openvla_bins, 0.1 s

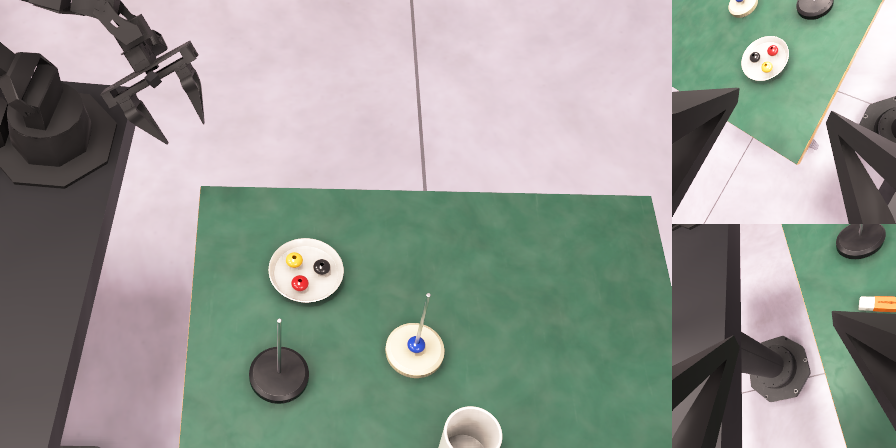R -226 320 1233, -10 -28 95, 98 11 14, 66. L -231 -146 1513, 49 82 30, -87 46 16, 62. Camera 1395, 5 -56 -83

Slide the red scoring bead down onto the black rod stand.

128 128 128 128 128 128 255 139 138 130 124 121 132 215
